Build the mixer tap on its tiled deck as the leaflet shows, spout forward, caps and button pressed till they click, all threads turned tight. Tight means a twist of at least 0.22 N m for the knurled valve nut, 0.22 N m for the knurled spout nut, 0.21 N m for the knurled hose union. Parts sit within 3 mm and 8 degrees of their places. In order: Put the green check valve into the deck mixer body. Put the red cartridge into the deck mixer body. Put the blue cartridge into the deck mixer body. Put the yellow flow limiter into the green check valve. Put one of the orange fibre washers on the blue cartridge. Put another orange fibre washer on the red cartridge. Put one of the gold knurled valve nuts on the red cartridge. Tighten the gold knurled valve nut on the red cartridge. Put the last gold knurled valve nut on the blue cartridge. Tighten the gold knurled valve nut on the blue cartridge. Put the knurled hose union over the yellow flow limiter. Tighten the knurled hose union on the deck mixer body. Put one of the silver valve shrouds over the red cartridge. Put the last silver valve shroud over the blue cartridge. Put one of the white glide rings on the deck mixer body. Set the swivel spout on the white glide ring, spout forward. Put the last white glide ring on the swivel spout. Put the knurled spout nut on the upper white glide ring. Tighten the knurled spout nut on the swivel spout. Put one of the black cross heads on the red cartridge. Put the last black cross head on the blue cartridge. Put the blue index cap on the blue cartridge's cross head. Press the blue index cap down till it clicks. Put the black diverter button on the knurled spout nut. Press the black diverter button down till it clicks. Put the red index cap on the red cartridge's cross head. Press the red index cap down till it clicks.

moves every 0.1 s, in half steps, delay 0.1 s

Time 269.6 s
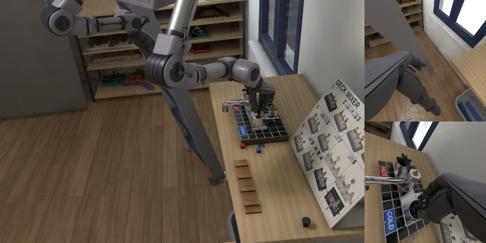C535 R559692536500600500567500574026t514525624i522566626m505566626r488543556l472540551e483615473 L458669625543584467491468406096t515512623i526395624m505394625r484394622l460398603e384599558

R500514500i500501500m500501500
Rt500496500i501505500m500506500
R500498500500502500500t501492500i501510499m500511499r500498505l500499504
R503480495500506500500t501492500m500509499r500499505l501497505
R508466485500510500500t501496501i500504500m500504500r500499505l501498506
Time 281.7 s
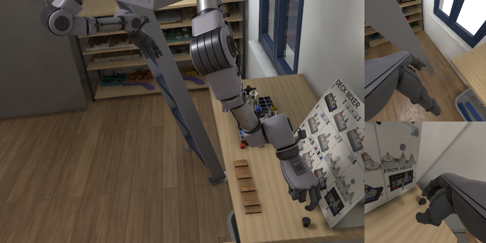C535 R574707429500600499542499409044t515517624i523577625m505576625r489540566l473538559e516593444 L458669625543584467491468406096t515512623i526395624m505394625r484394622l460398603e384598558

R501526468500516500500
hold
hold
hold
hold
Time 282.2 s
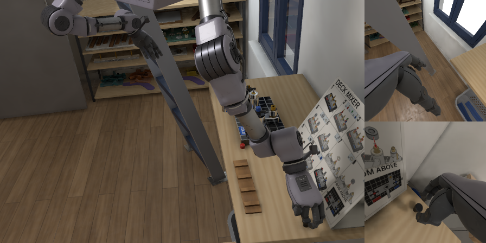C535 R575712421501600499530499405044t515517624i523577625m505576625r489540566l473538559e518599447 L458669625543584467491468406096t515512623i526395624m505394625r484394622l460398603e384598558

hold
hold
hold
R502500501
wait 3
R498516501t500501500i500498500m500498500
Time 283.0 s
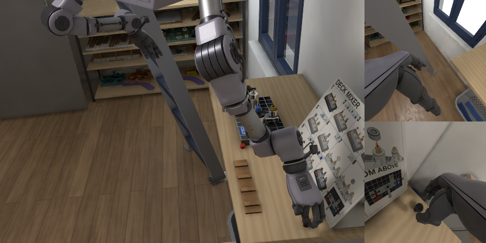C535 R575712421500600499530499405044t515517624i523577625m505576625r489540566l473538559e518599447 L458669625543584467491468406096t515512623i526395624m505394625r484394622l460398603e384598558

R499530502t500505500i499495500m500495500
R499530504t500508500i499491500m500491500
R500518500t500511500i499490500m500490500
Rt500510500i499489500m500489500
R500502500t500510500i499494500m500495500
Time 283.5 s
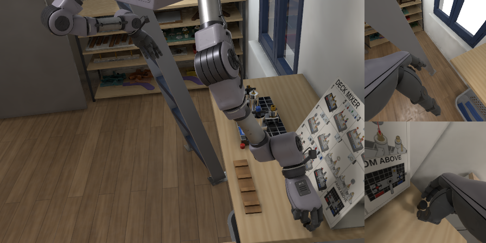C535 R575717421500600499530499405029t515525624i522568626m505568625r489540566l473538559e517604452 L458669626543584467491468406096t515512623i526395624m505394625r484394622l460398603e384598558

Rt500503500i499494500m500495500
Rt501502499i500497499m500498499
Rt502509497i499493498m500494498r500500498l500500499
R501498502t502519494i499490497m500492496r500500497l500500497
R498482509500496500500t502521493i499490496m500491496
